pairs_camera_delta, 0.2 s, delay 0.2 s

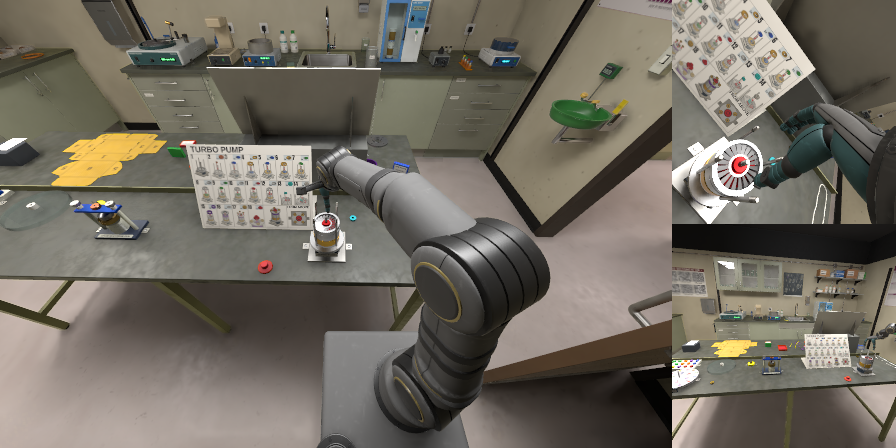R -30 -75 658, -1 63 77, -15 -77 63, 70, tips 13 -4 104, 17 75 106, 3 81 105. Base. Head 0 50. Camera 688, 0 -64 -77

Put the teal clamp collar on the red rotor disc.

position x=+15 y=-12 z=+24 rotation rx=+0.5 ry=-13.6 rz=-16.4 grip=-26 thumb thumb_x=+0 thumb_y=+17 thumb_z=+0 index index_x=+0 index_y=-8 index_z=+0 middle middle_x=+0 middle_y=-13 middle_z=+0 | base forward=+0 left=+0 turn_left=+0.0
